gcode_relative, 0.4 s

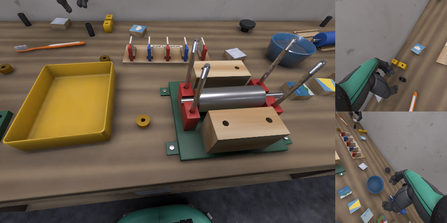R 503 -472 241, 0 0 -100, 91 42 0, 59, tips 15 10 124, 23 84 125, 6 84 126, -10 41 66, -21 39 59. L 730 192 89, -1 1 -100, -86 51 2, 33, tips 15 -23 124, 24 -71 126, 6 -71 126, -10 -40 66, -22 -39 60. Base. Head -7 36. Camera 230 -11 247, 56 -10 -82, -11 -99 4

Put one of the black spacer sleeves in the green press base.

T1 G91 G1 X0.0 Y0.0 Z0.0 A0.0 B0.0 C0.0 S58.6
T2 G91 G1 X-0.2 Y-8.1 Z-15.3 A0.0 B0.0 C0.0 S33.6
